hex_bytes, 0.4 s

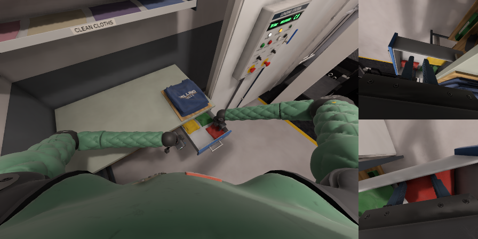R 341 951 504, 9 99 5, 50 0 -87, 58. L 28 809 312, 42 87 27, -53 0 85, 22. Base. Head 0 58. Camera 1666, 0 85 52, 100 0 0

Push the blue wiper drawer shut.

7F58216AC7FC7C47FE795800800800800800800CCC800800800800800
